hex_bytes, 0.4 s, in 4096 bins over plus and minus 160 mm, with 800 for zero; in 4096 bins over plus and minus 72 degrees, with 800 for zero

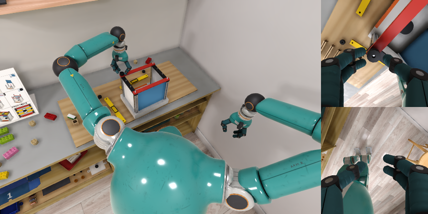R 399 738 433, 0 100 3, 93 1 -38, 31, tips 0 -25 145, 12 23 147, -12 23 147. L -169 730 806, -1 100 0, 94 0 -33, 30, tips 0 24 145, 12 -23 147, -12 -23 146. Base. Camera 1001, 6 79 61, 100 -8 0

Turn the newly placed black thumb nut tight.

800800800800800800C218008008008008008008008008008157F87FF8037FD26DC38800800800800800800800800800800800800
